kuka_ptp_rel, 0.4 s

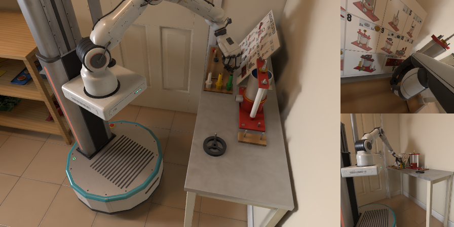R joints -66 48 76 -63 69 87, 457 585 796, 0 0 -100, 96 -27 0, 20, tips 21 43 176, 34 87 178, 9 82 177, -14 60 80, -31 59 72. Torso joints 457. Base. Camera 840 -543 1594, -40 57 -71, 82 57 -1

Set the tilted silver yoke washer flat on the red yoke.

PTP_REL {A1 0.61, A2 -2.18, A3 -0.06, A4 0.45, A5 0.34, A6 -3.65}
GRIP(5.0)
SET_thumb({thumb_x 0.0, thumb_y 2.4, thumb_z -0.1})
SET_ring({ring_x -0.5, ring_y 1.0, ring_z -0.3})
